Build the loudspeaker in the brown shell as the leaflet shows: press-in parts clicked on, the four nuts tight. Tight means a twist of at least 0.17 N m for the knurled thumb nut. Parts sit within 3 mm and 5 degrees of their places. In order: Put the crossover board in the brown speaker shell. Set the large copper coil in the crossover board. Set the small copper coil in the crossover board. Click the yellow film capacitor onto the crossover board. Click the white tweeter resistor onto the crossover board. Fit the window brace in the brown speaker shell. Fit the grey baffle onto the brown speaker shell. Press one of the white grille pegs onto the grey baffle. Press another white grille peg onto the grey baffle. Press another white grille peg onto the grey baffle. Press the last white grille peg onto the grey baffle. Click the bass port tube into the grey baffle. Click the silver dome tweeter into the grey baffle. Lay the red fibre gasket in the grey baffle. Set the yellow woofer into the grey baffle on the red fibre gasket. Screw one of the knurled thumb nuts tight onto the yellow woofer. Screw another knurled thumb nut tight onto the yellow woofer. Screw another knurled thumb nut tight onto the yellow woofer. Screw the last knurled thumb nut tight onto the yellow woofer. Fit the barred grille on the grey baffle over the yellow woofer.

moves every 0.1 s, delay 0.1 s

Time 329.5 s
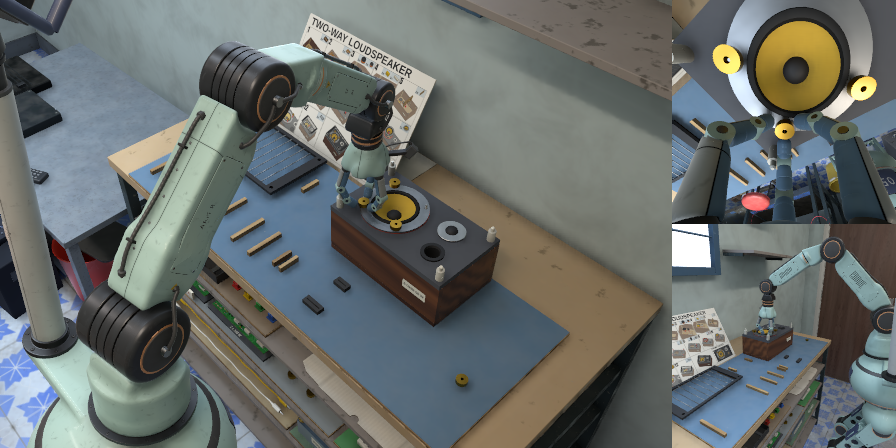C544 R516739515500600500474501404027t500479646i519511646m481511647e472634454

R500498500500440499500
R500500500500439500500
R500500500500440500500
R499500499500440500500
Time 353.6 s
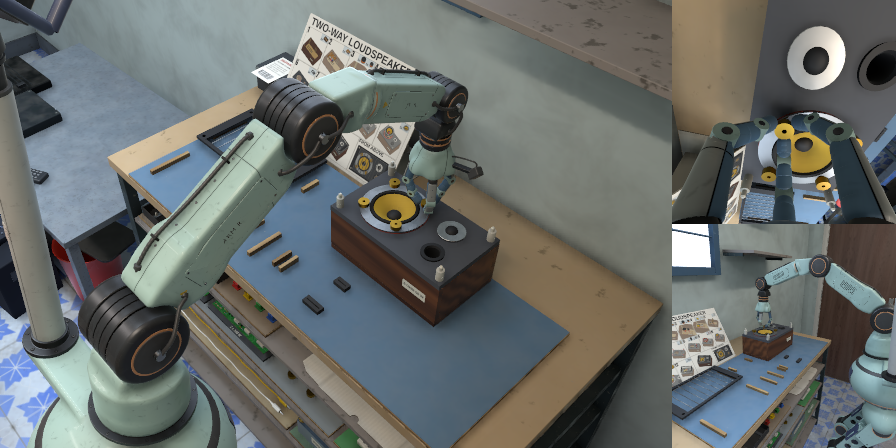C544 R548739514500600500413500451020t500483646i516509647m484509647e488651457

Rt500505497i491493495m509495495
R500500500500504500500t500509495i486491492m514492493
R500499500500525500500t500509495i486491492m514493493
R500499500500547500500
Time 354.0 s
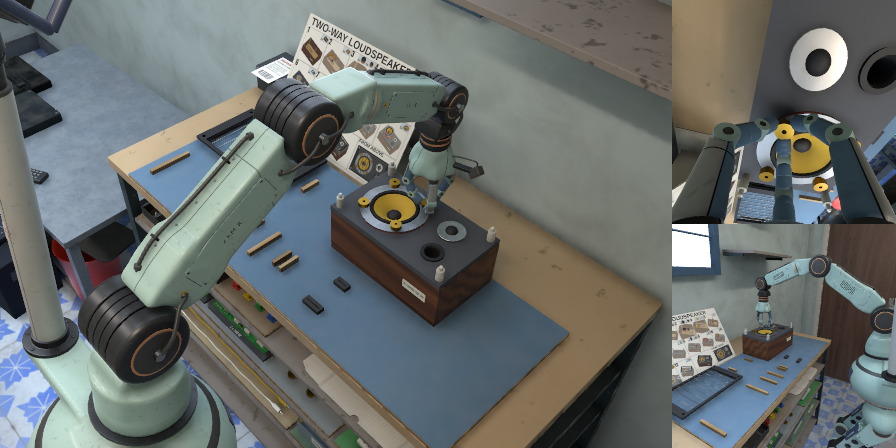C544 R548739514500600500413500451017t500484646i515508646m485509646e488651457

R500499500500558500500t500508496i488493493m511493494
R500499500500560500500t500509496i486493493m511492494
R500499500500560500500
R500499499500560500500m511491494
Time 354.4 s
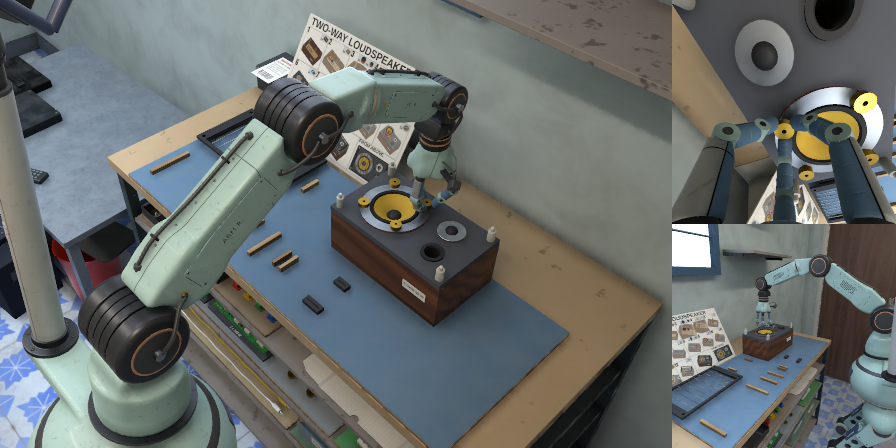C544 R548739514500600500404500527017t500484646i515508646m486509646e488651457

R500499499500560500500
R500499499500560500500
R500500500500560500500
R500500500500560501500
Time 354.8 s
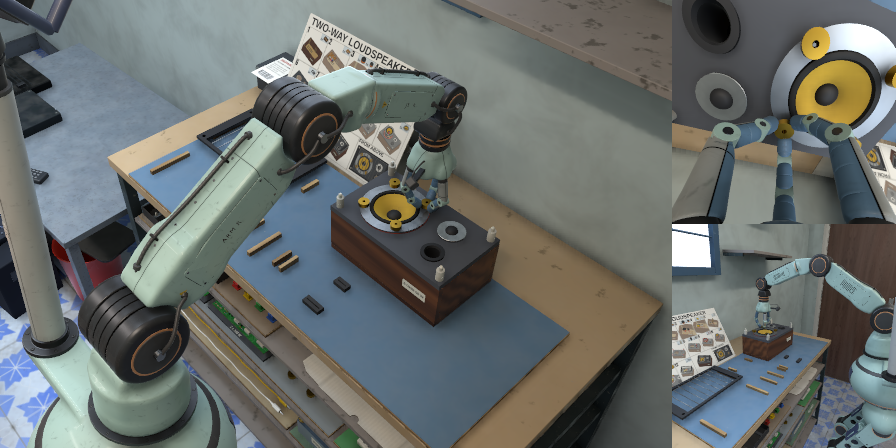C544 R548739514500600500461500592017t500484646i515508647m486509646e488650457

R499499500500561501500
R499499500500561500500
R499499500500560500500
R499499500500560500500
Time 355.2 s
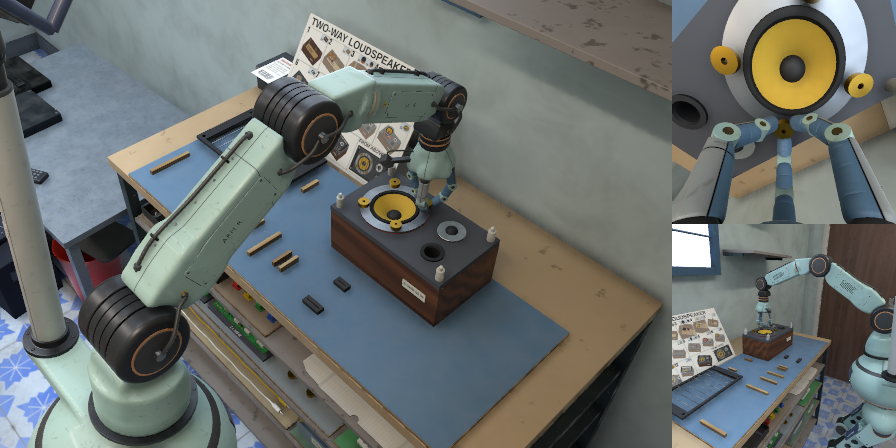C544 R548739514500600500538500592017t500484646i515508646m486509646e488650457

R500500500500560501500
R499500500500560501500
R499499500500561500500
R500499500500561500500
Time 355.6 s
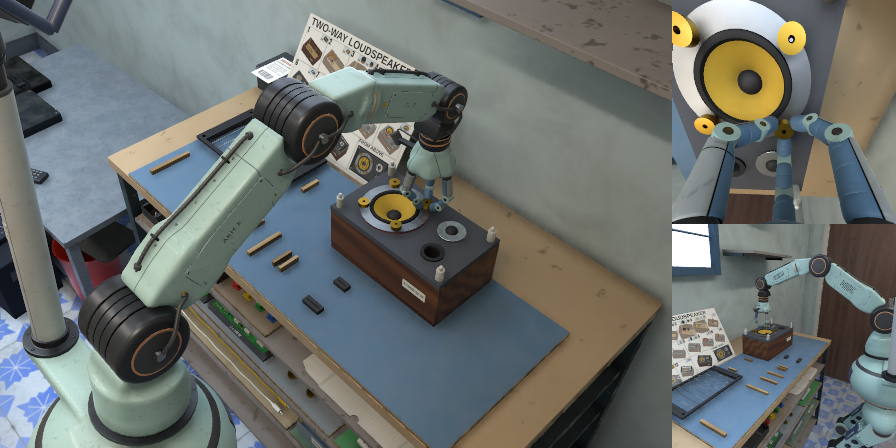C544 R548739514500600500598500518017t500484646i515508646m485509646e488651457

R500499500500560500500
R500499501500559500500
R500500501500560500500
R500499501501560500500
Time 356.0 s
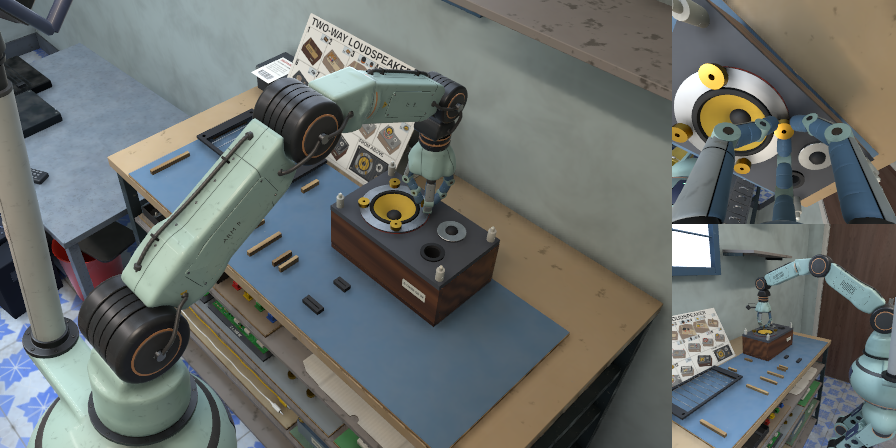C544 R548739514500600500575500434017t500484646i514508647m485509646e488651457

R500499501500560500500
R500500501500560500500
R500500501500560500500
R500499500500556500500t500507497i489495495m509493495
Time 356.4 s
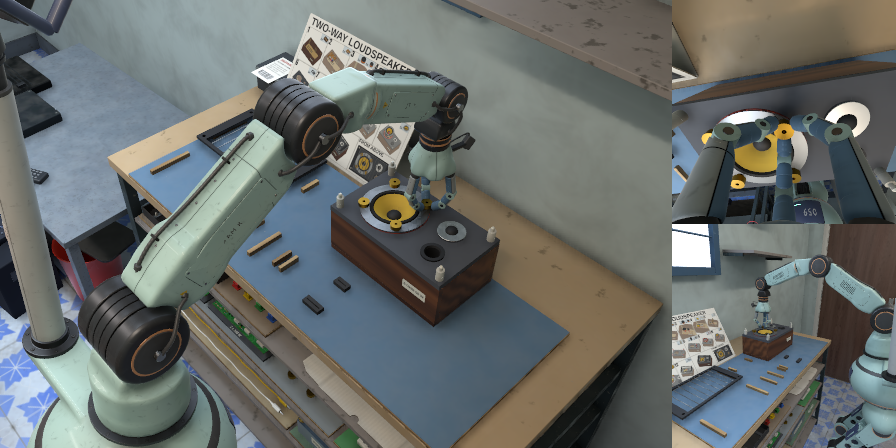C544 R548739514500600500494500400017t500484646i514508647m485509646e488651457

R500499501500536500500t500502499i496498498m503498498
Rt500499500i501500500m499501500
R500500501500502500500t500497500i503501500m497501500
R500500500t500496500i502502500m497501500
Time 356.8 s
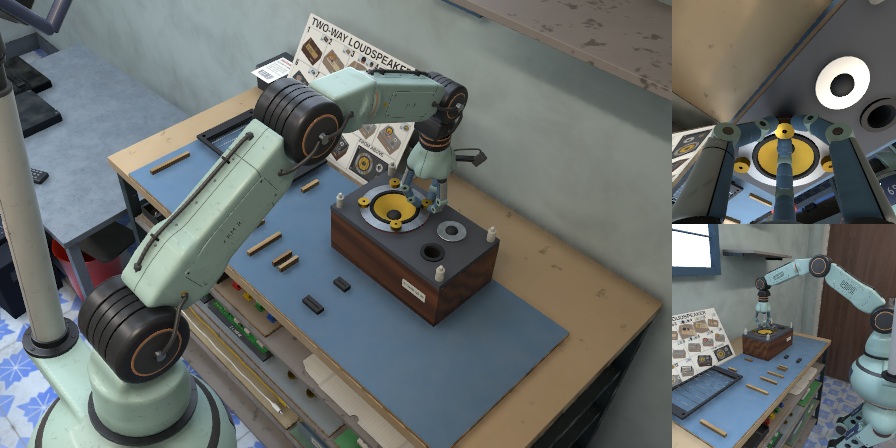C544 R548739514500600500444500417019t500484646i516509647m485510646e488651457

Rt500497500
hold
Rt500499500i501500499m499500500
Rt500499500
Ri501500500m499500500
hold
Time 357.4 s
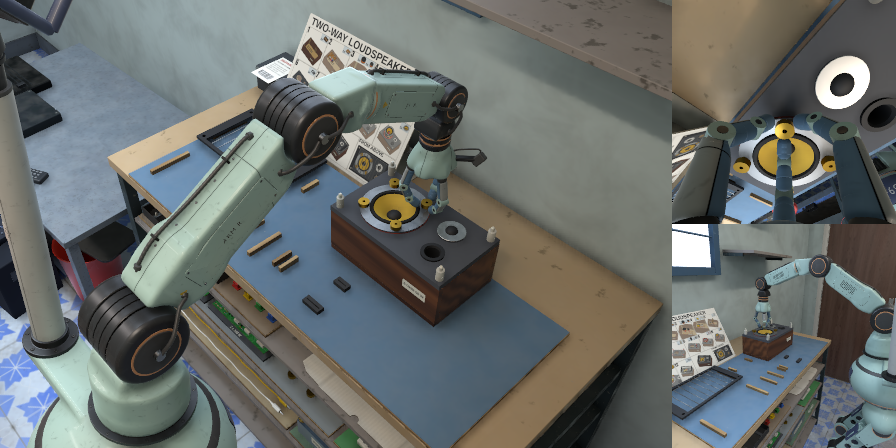C544 R548739514500600500444500417027t500479646i519511647m481511646e488651457

Rt500499500
hold
R500499500500496500500
R500497500500475500500
R500495501500453500500
R500497501500442500500
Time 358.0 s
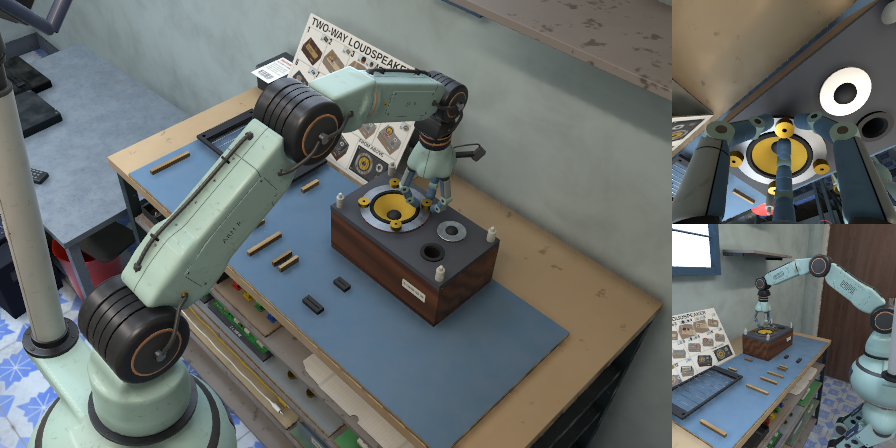C544 R548739514500600500458500409028t500478646i519511647m481511646e488651457

R499499500500440500500
R499500499500440500500
R499500499501439500500
R500500500501439500500
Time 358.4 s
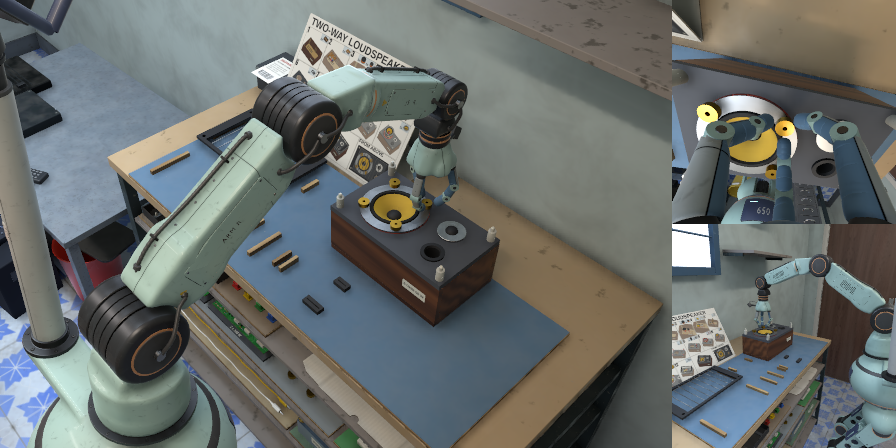C544 R548738514500600500552500415028t500478646i519511647m481511646e488650457

R500500500500440500500
R500500500500441499500
R499500499500440499500
R499500499500440500500
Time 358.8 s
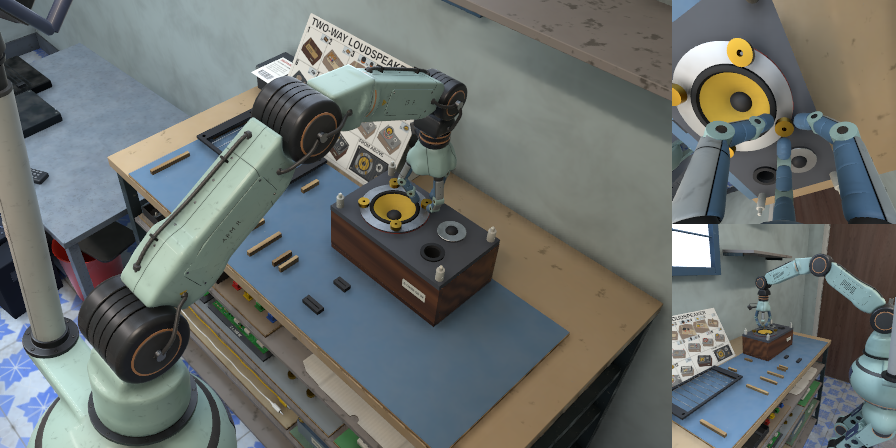C544 R548738514501600501599500488028t500478646i519511647m481511646e488650457

R500500499500440500500
R501500500500439500500
R501500500500440500500
R500501499500440500500
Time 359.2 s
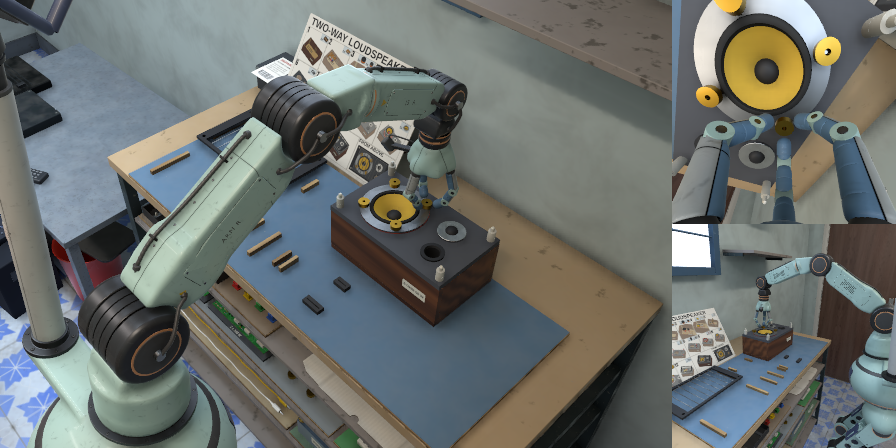C544 R548738514500600501571499570028t500478646i519511647m481511646e488650457

R500500499500440499500
R501500500500439499500
R501500500500440500500
R500500500500441500500
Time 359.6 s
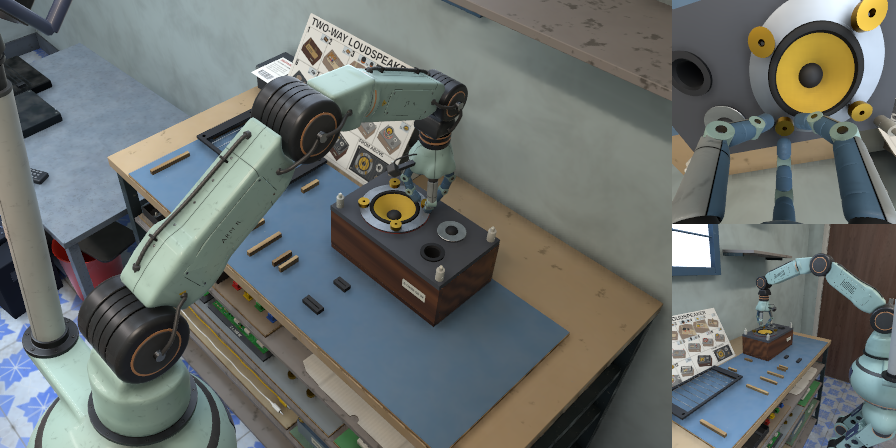C544 R548738513500600501490499599028t500478646i519511647m481511646e488650456

R500500500500439499500
R500501501500439499500
R501502501500440500500
R501502501500439500500
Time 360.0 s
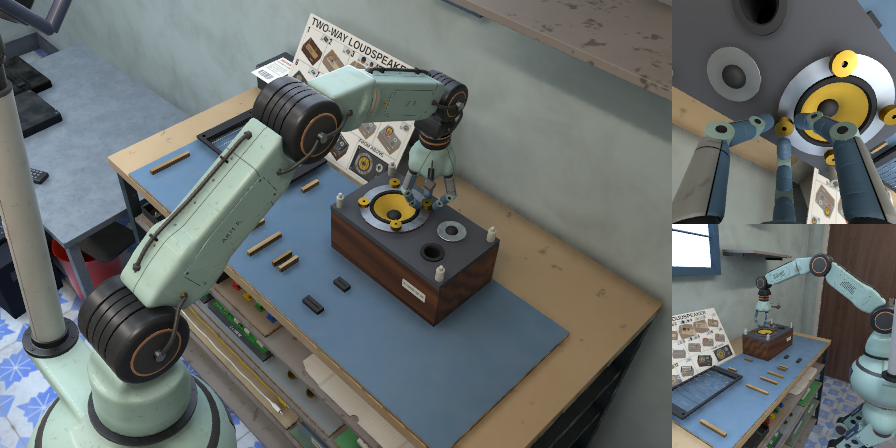C544 R548738514500600501416500554028t500478646i519511647m481511646e488650457

R500502500500440499500t500504501i495497500m504498500
R500502500500440499500
R500502501500444499500t500504500i495497500m504498500
R500501501500465500500t500506500i499500500m504497500
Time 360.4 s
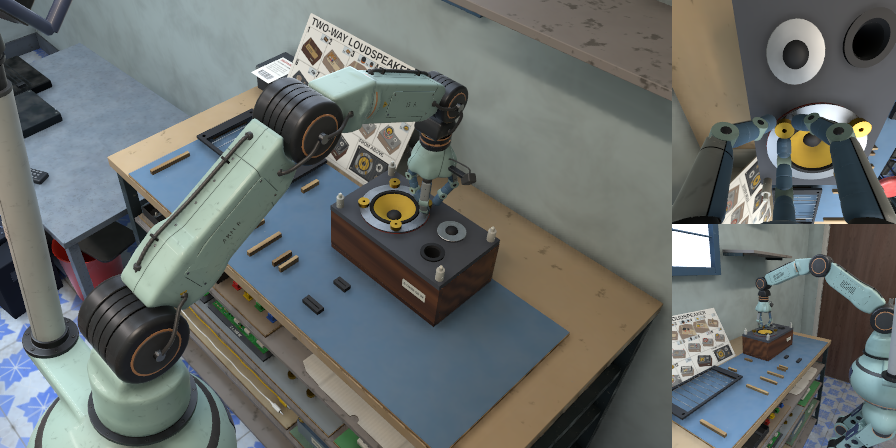C544 R548739514500600500405500469021t500482647i516509647m484510647e488651457

R500500500500487500500m500500499
R500500500500498500500t500502499i495497498m503499499
Rt500504497i490493495m508496496
R500500500500504500500t500507496i488492494m512494495
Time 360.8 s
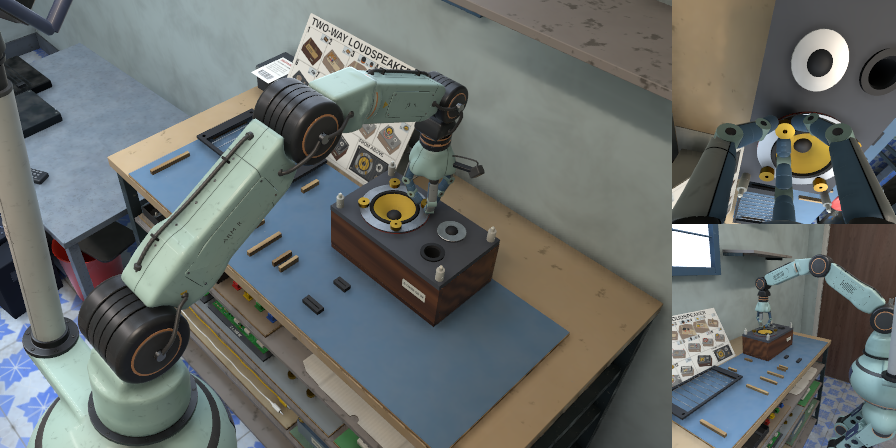C544 R548739514500600500414500449019t500483647i515509647m484509647e488651457

R500500500500525500500m511495495
R500500500500547500500i489494494
R500500500500557500500t500507496i488495494m510494495
R500500499500561500500t500508496i486495493m511492494
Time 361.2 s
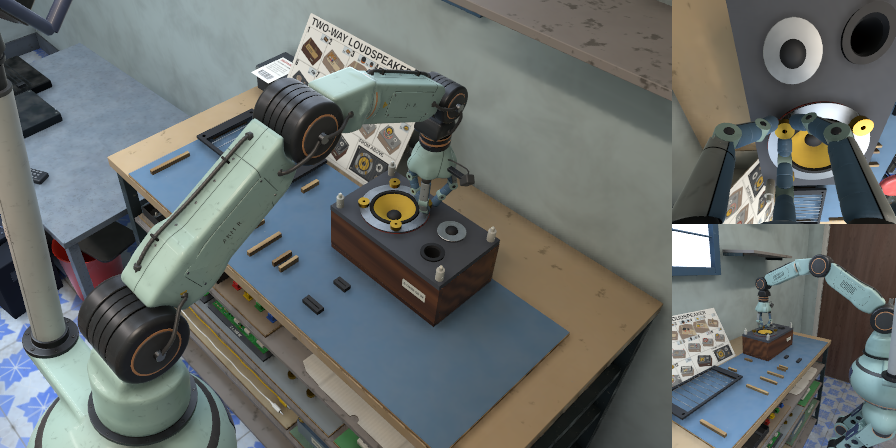C544 R548739514500600500400500493017t500484646i515507647m486509646e488651457

R500500499500561500500t500509495i484495492m512491493
R500500500500560501500t500510495m513491492
R500499500500560501500
R499499500500560500500
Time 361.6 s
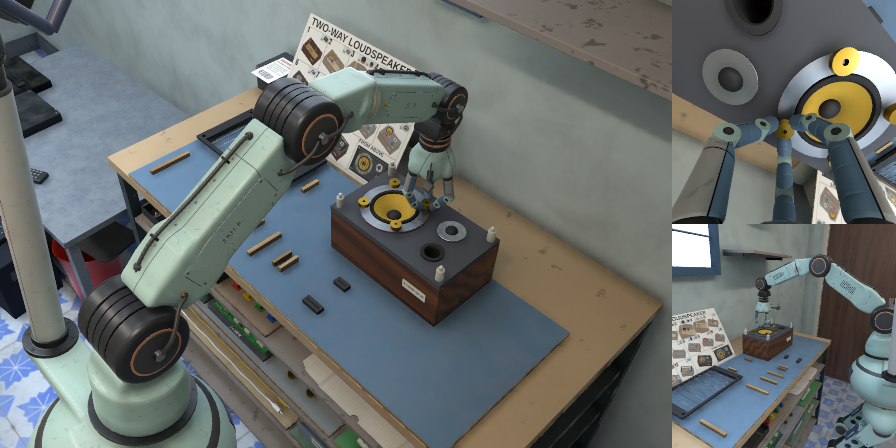C544 R548739514500600500433500574016t500484646i515507647m486509646e488651457

R499499500500561500500i484495492
R499500500500560500500
R500500500500561500500
R500499500500560500500
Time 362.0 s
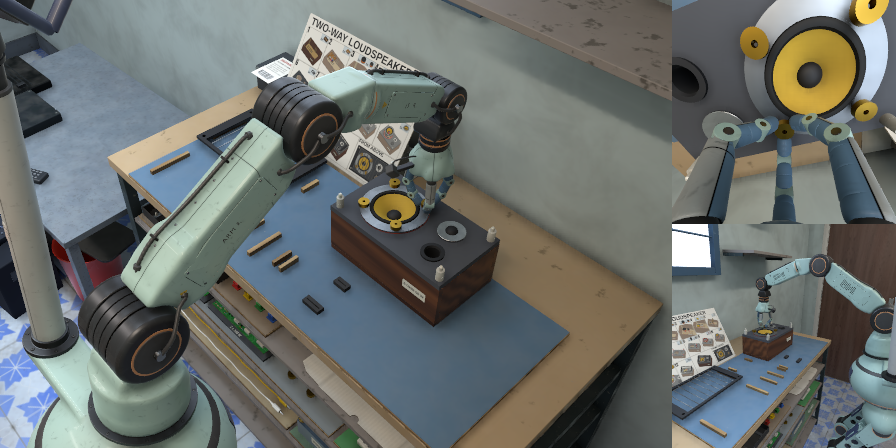C544 R548739514500600500516500599016t500484646i514507647m486509646e488650457

R500499500500561501500
R500500501500560501500
R500500501500561500500
R500499500500560500500
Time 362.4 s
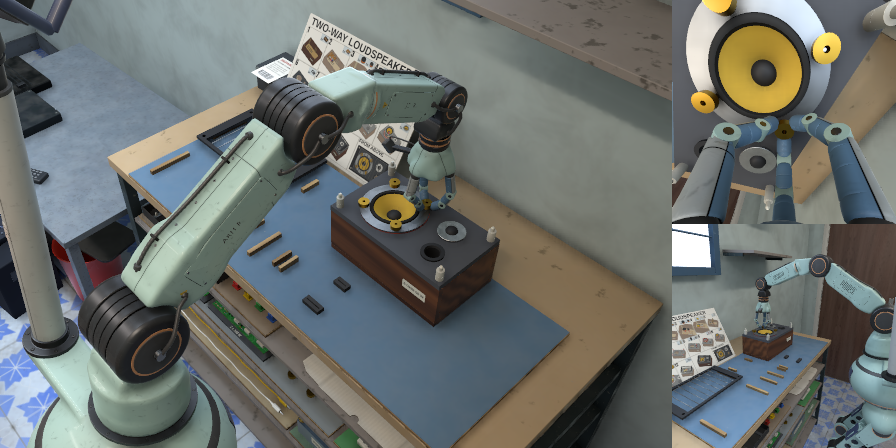C544 R548740514500600500587500549016t500484646i514507647m486508646e488651457

R500499500500561500500
R500500501500560500500
R500499501500560500500
R500499500500560500500
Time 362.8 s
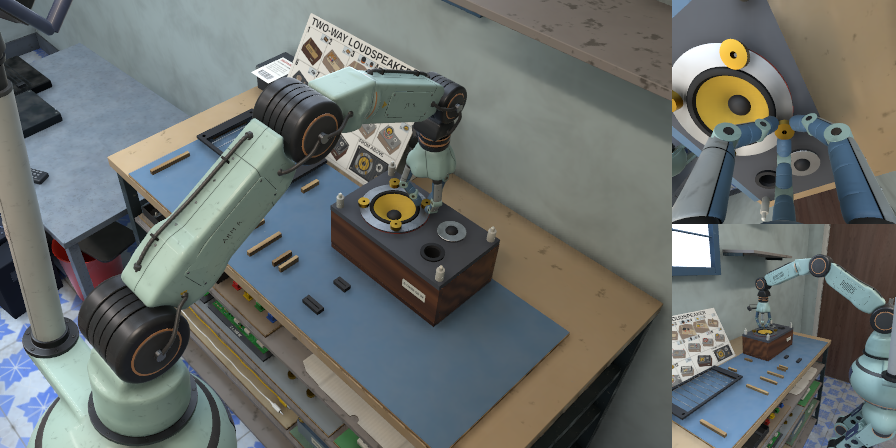C544 R548740514500600500593500462016t500485646i514508647m485509646e488651457

R500500500500560500500t500509496i484496493
R500499500500560500500
R500499500500561500500
R501500500500561500500
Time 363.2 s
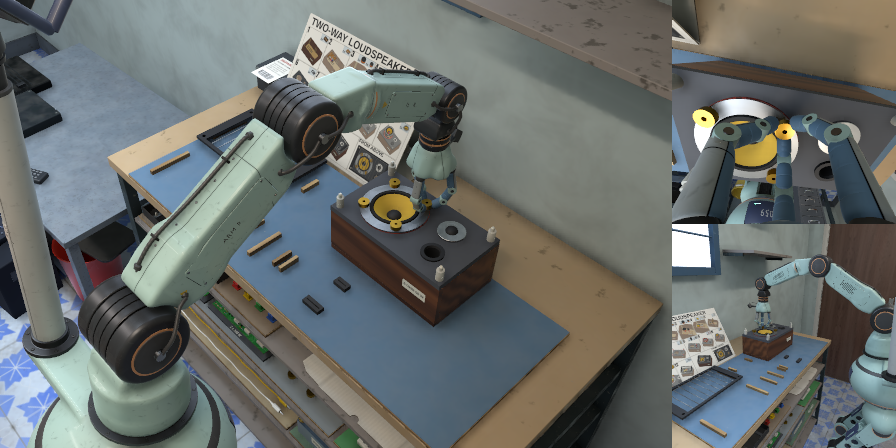C544 R548739514500600500529500404017t500484646i514508647m485509646e488651457

R500500500500561500500
R500499500500556500500t500507497i488496494m510493495
R500499500500535500500t500502499i496499498m504498498
R500500500500513500500t500499500i501500500m499501500
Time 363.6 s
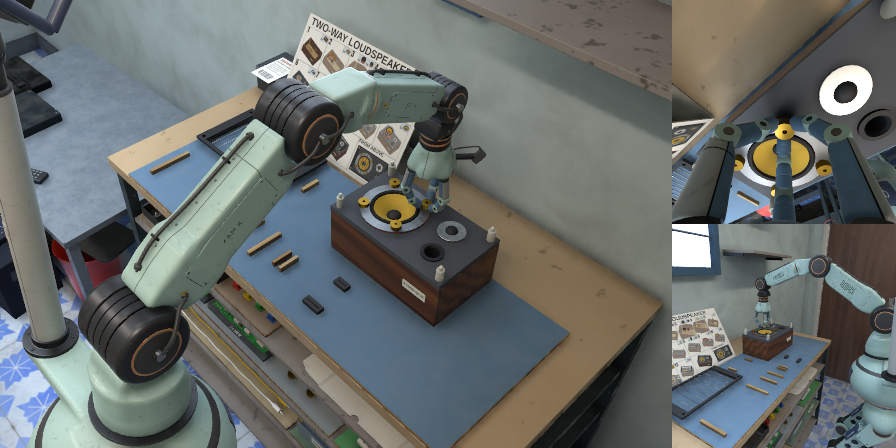C544 R548739514500600500448500414017t500484646i514508647m485509646e488651457

Rt500497500i503502500m498502500
Rt500496500i503502500m497502500
hold
Ri502502500m498500500
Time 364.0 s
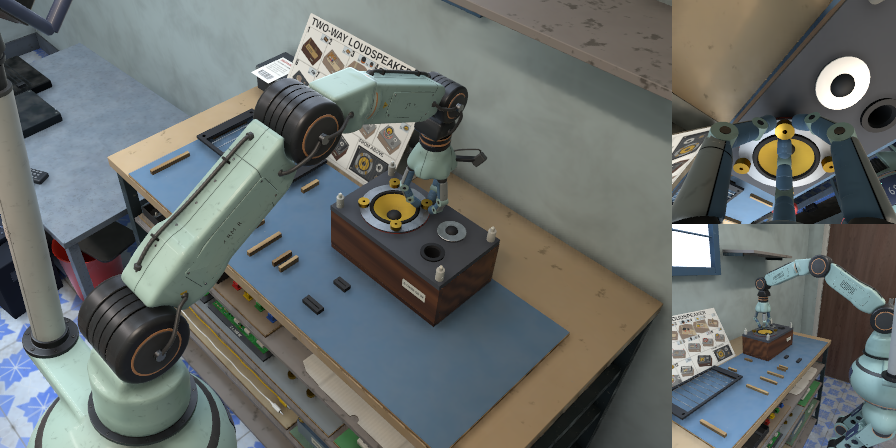C544 R548739514500600500444500417024t500481646i517510647m483511646e488651457

Rt500499500m499500500
Rt500499500
Rt500499500
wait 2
R500496500500475500500
R499494500500450500500
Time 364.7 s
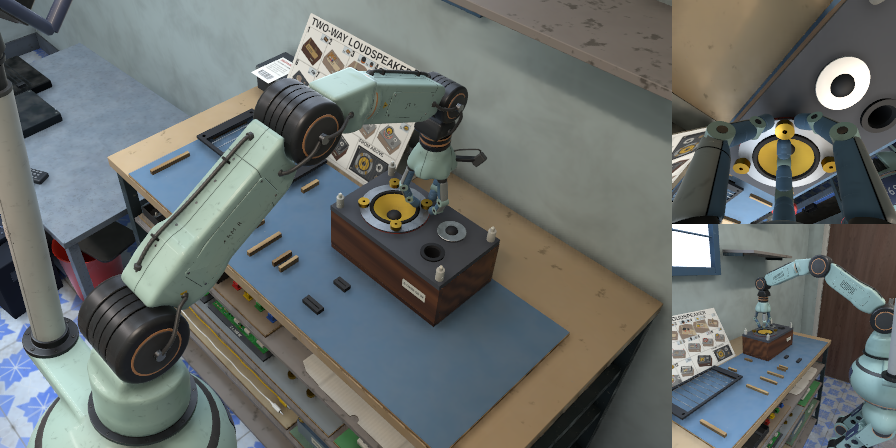C544 R548739514500600500448500414027t500479646i519511647m481511647e488651457

R499496500501441500500
R499499500500440500500
R500500500500440500500
R500500500500440500500
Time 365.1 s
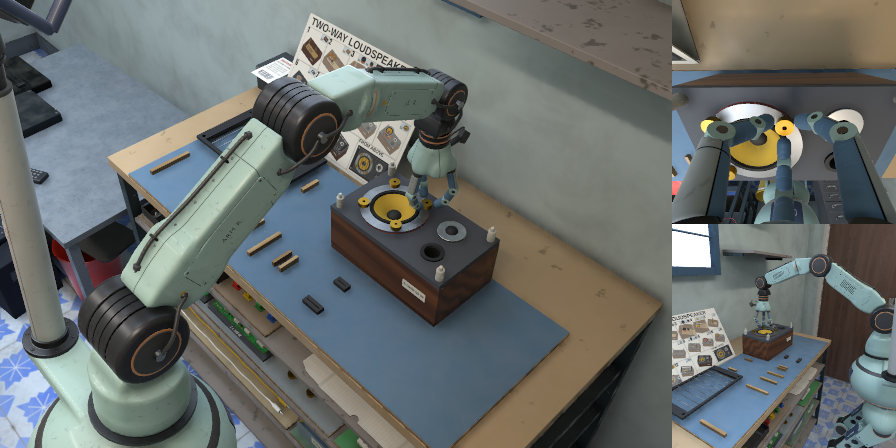C544 R548738514500600500532500405027t500479646i519511647m481511647e488650457

R500500500500440500500
R499500500500440500500
R499500500500440500500
R500500499501440500500
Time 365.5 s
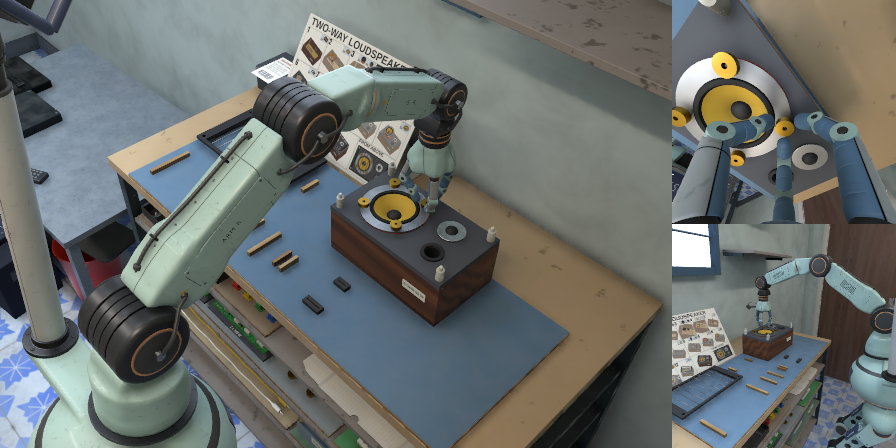C544 R548738514500600500594500466027t500479646i519511647m481511647e488650457

R500500499500439500500
R500500499500439499500
R500500500500440500500
R500500499500440500500
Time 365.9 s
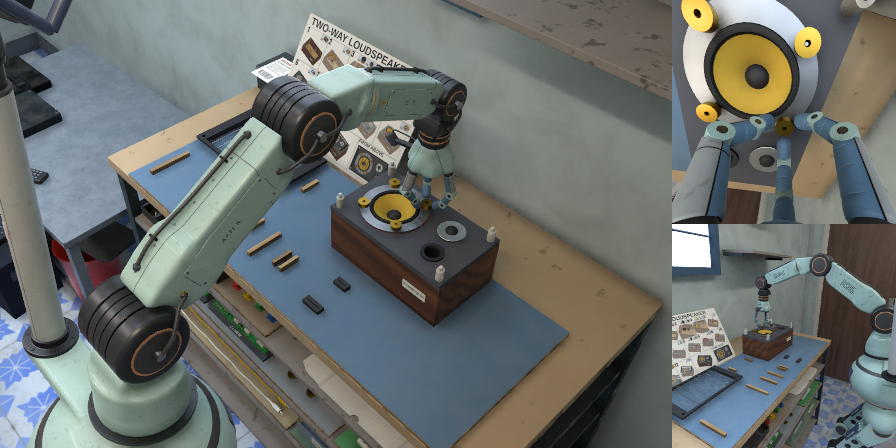C544 R548738514500600501585499553027t500479646i519511647m481511647e488650457

R501501499500440500500
R501500500500440500500
R500500500500440500500
R500500500500439499500
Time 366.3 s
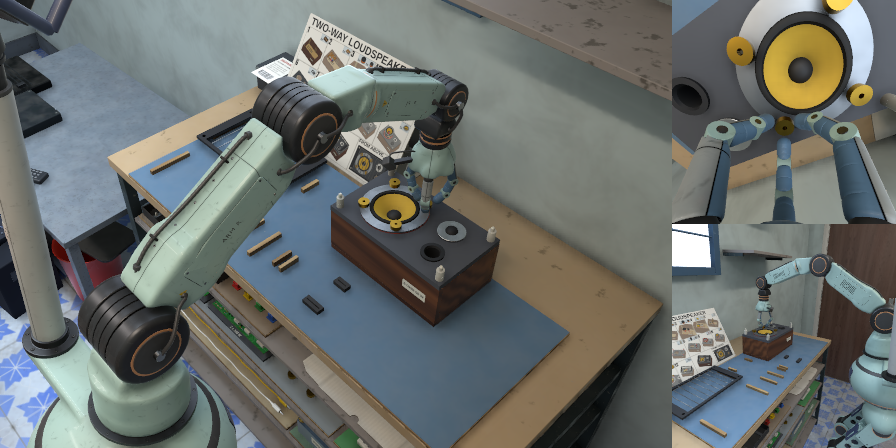C544 R548738513500600500512500599027t500479646i519511647m481511647e488650457

R501500500500440499500
R501500500500440500500
R500501500500440500500
R500502501500440500500
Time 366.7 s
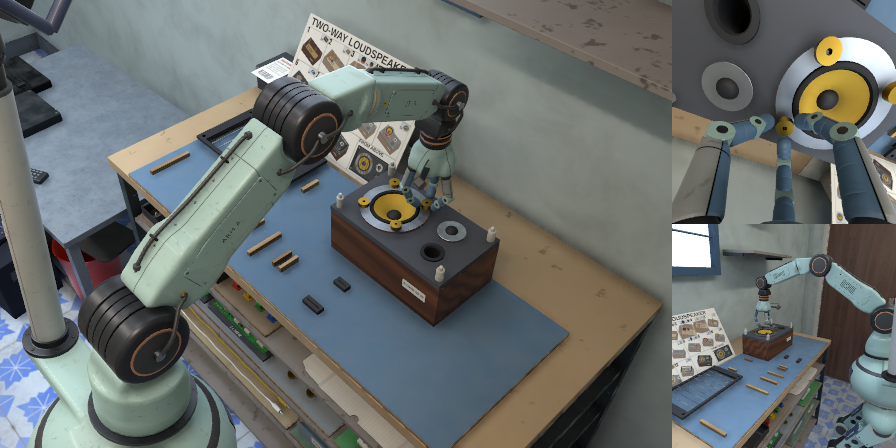C544 R548738513500600500430500571027t500479646i519511647m481511647e488650457

R500502501500440499500
R500503501500439499500t500504500i495497499m504498500
R500502501500439500500
R500502500500444500500t500504500i495497500m504497500
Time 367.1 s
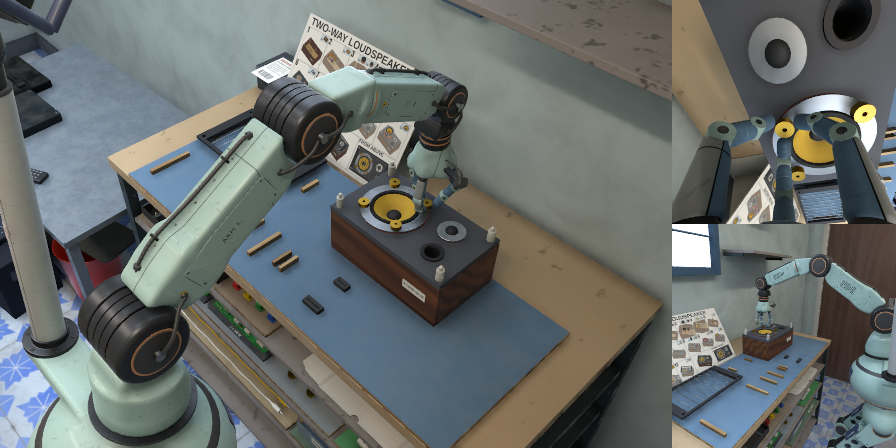C544 R548739514500600500401500489023t500481646i517510647m483510647e488651457

R501501500500465500500t500504500i501500500m504497500
R500500500500487500500t500501500i498498499m503499499
Rt500504498i493495496m509497496
Rt500506497i489493494m511496494
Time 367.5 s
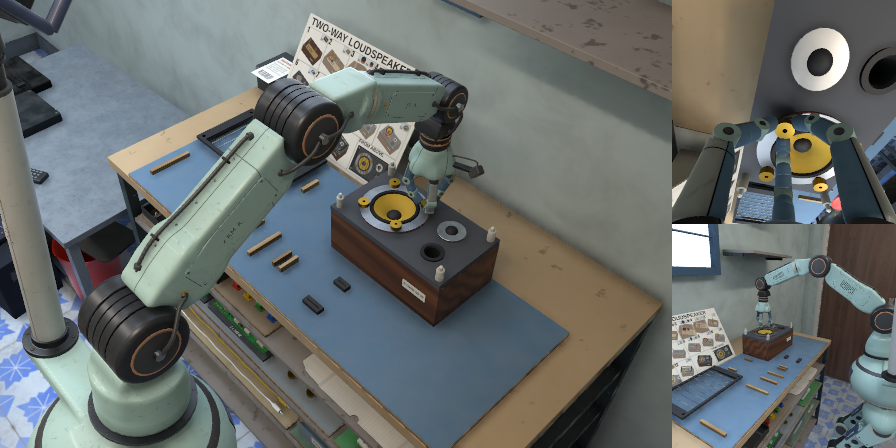C544 R548739514500600500414500449019t500483647i516509647m484508647e488651457

R501500500500504500500i490494495
R501500500500525500500
R501500499500547500500
R500500499500558500500t500507496i488494494m511495494
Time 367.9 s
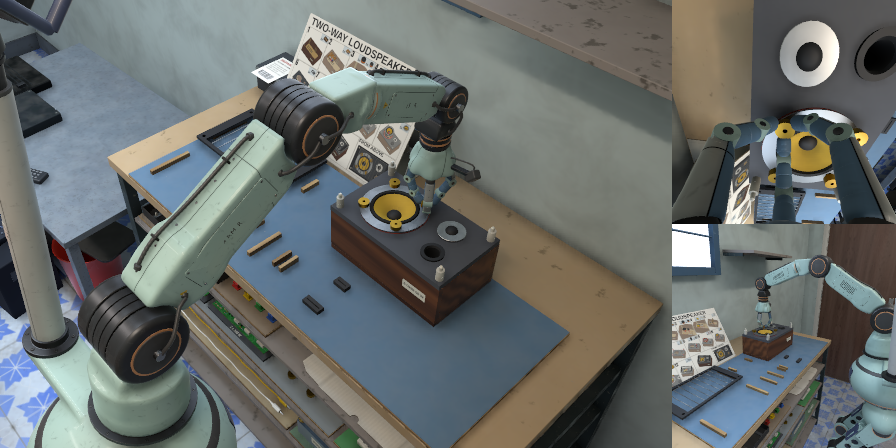C544 R548739514500600500407500463017t500484646i515508646m486508646e488651457

R500500499500560500500t500508496i487493493m512494493
R500500499500560500500i486493493m513494493
R499499499500560500500
R499499499500561500500
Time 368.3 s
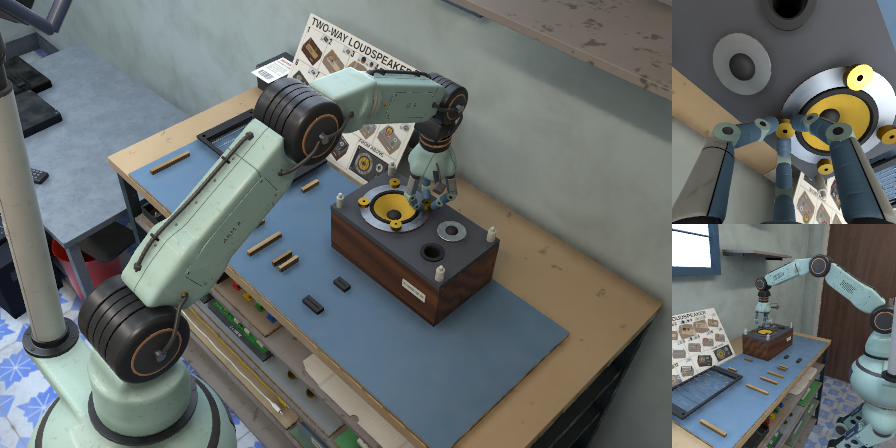C544 R548740514500600501418500557017t500484645i515508646m486508646e488651457

R499500499500561501500
R499500499500560501500
R499500500500560500500
R498499500500560500500
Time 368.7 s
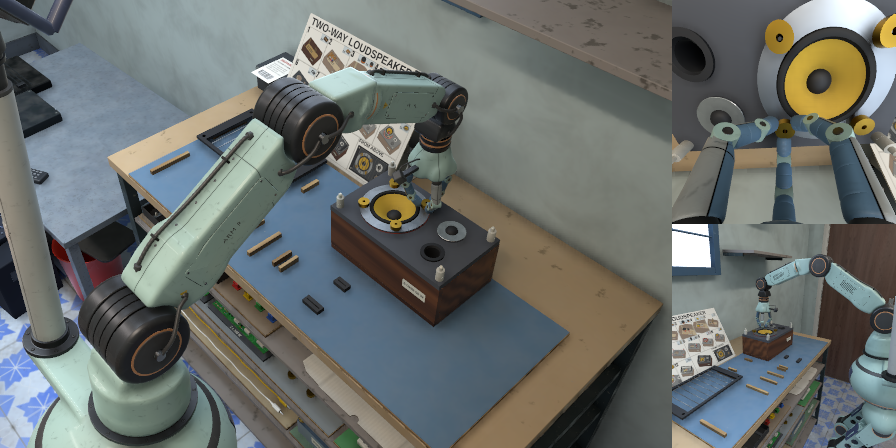C544 R548740513500600500494500600017t500484645i515508646m486508646e488651457

R498499500500560501500
R499500501500560501500
R499500501500560500500
R499499501500561500500i485494493m513495494
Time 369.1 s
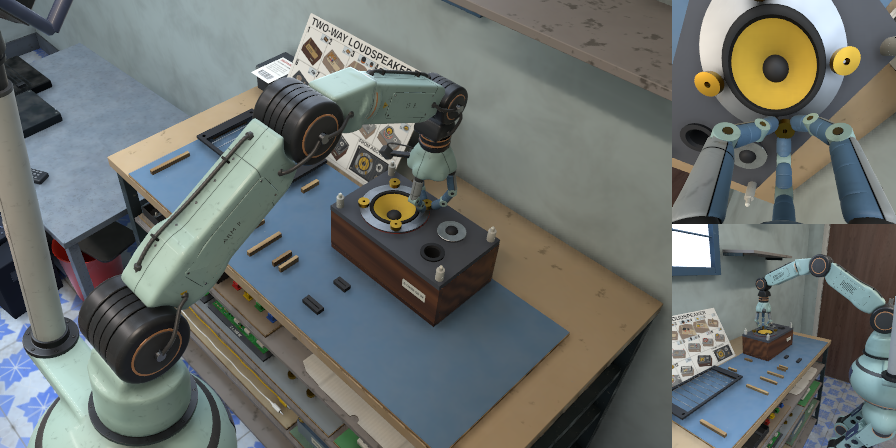C544 R548740513500600500574500567017t500484646i515508646m486508646e488651457

R499499501500560500500
R500500501500560500500
R500500501500560500500
R500500501501561500500
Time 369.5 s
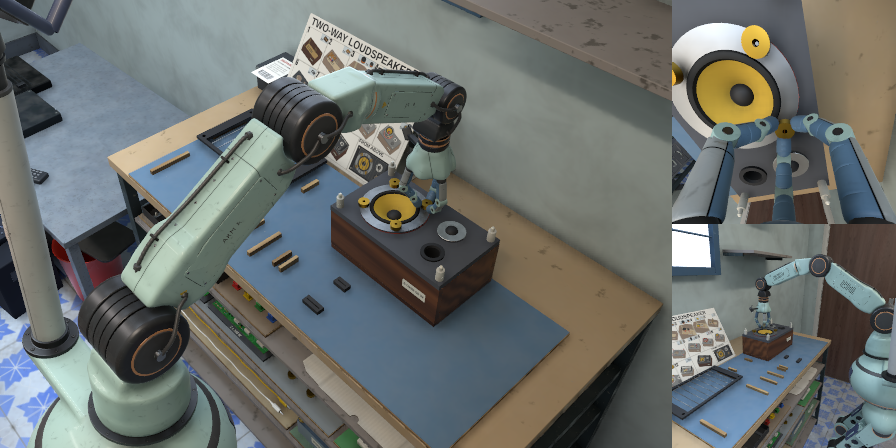C544 R548740514500600500599500484017t500484645i514509646m486508646e488651457

R500500501501561500500
R501499501500560500500
R501500501500560501500
R501500501500561500500
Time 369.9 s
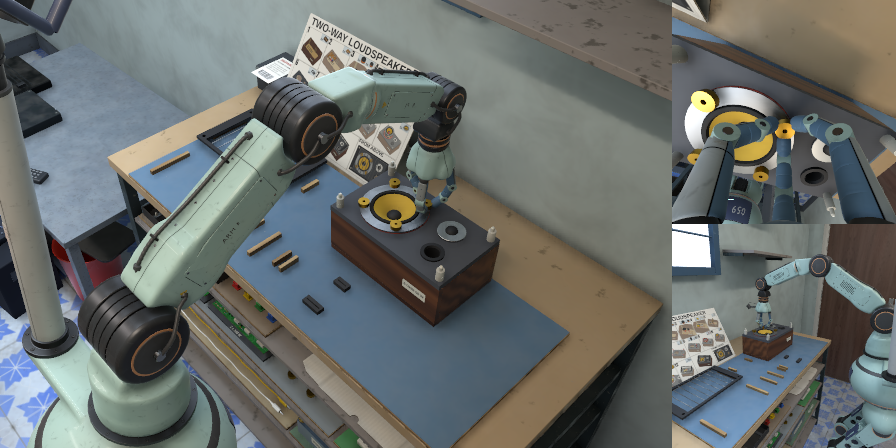C544 R548740514500600500550500413017t500484645i514509646m486508646e488651457

R501500500500561500500
R501500500500560500500m514495493
R501500500500557500500t500506497i489495494m511496495
R501500500500535500500t500502499i496498498m504499498
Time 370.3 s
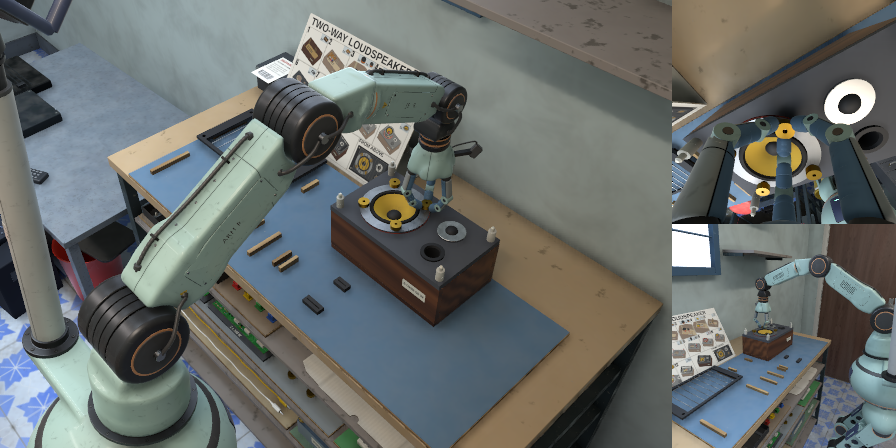C544 R548740514500600500462500407017t500485645i514509646m486508646e488651457

R501499500500512500500t500499500i501501500m499500500
Rt500497500i502502500m497501500
R500500500t500497500i502502500m497501500
R500500500500500500500i502501500
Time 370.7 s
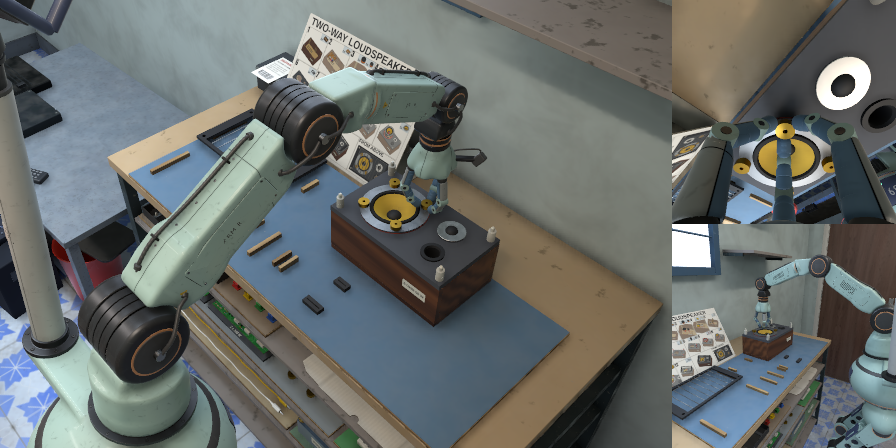C544 R548739514500600500444500417022t500482646i516510646m483510646e488651457

Rm499501500
Rt500498500
Rt500498501i501500500m499501500
Rt500498501
Ri501500500
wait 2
R500497500500475500500
R499494500500450500500
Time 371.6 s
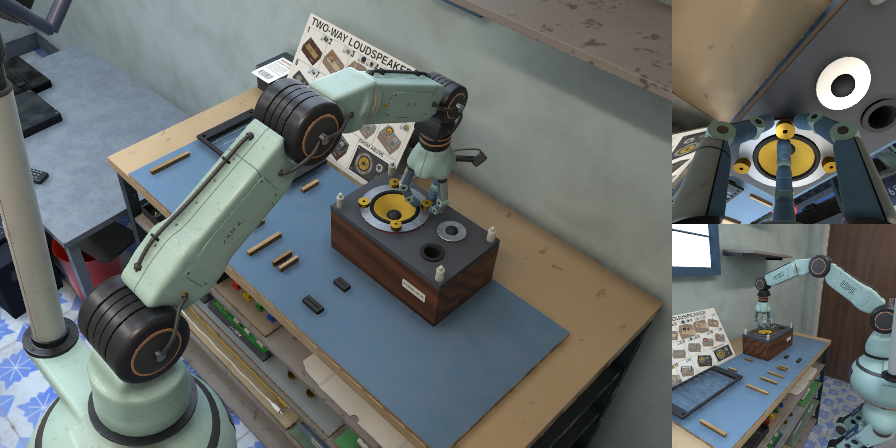C544 R548739514500600500444500417027t500479647i519511647m481511646e488651457

R499495500500440500500
R499498500500441500500
R500500500500440500500
R500500500500440500500
